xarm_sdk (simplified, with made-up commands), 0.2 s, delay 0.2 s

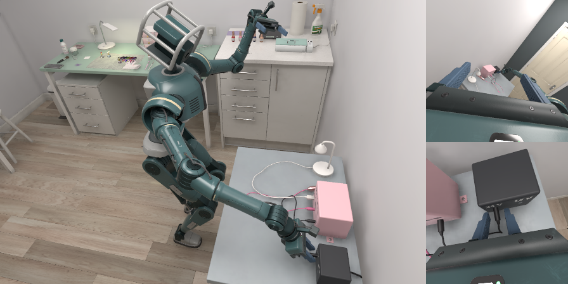R 645 -546 49, 60 -2 -80, -1 -100 2, 32. L 445 275 487, 52 -85 -7, -80 -51 32, 110. Base. Camera 489 -1061 962, -21 73 -65, 97 22 -7
right.set_servo_cartesian([644.8, -546.3, 49.4, 178.7, -37.0, 0.5])
right.set_gripper_position(246)
left.set_servo_cartesian([444.9, 275.5, 486.8, 102.5, -71.1, 19.4])
left.set_gripper_position(850)
base.move(0.0, 0.0, 0.0)

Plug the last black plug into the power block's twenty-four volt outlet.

right.set_servo_cartesian([607.6, -541.2, 86.6, 178.7, -38.1, 0.4])
right.set_gripper_position(659)
